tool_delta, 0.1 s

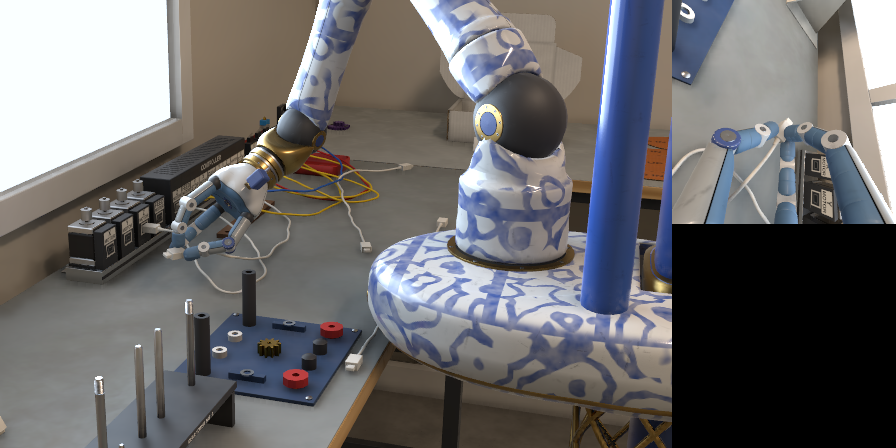R -204 452 1299, -63 53 -56, -77 -42 48, 10, tips 0 -15 146, 7 4 143, -10 11 146. Base. Camera 527, 1 31 95, 100 -2 0

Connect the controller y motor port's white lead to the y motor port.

R495516491485494511490t500505498i501500500m504494497
